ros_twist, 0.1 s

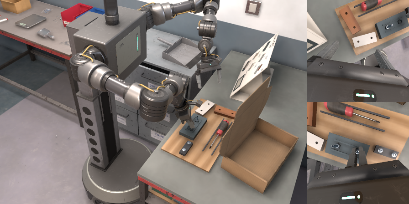R 509 -58 82, 39 17 -91, 43 -90 1, 8. L 495 210 146, 33 -28 -90, -65 -76 0, 110. Base. Camera 813 -1037 1114, -35 66 -66, 88 47 0

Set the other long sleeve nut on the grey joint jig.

right_twist: {linear: {x: -0.009, y: 0.026, z: -0.038}, angular: {x: 0.00, y: 0.00, z: 0.00}}
right_gripper: {position: 0.000}
left_twist: {linear: {x: 0.000, y: 0.000, z: 0.000}, angular: {x: 0.00, y: 0.00, z: 0.00}}
left_gripper: {position: 0.110}
cmd_vel: {linear: {x: 0.000, y: 0.000}, angular: {z: 0.00}}
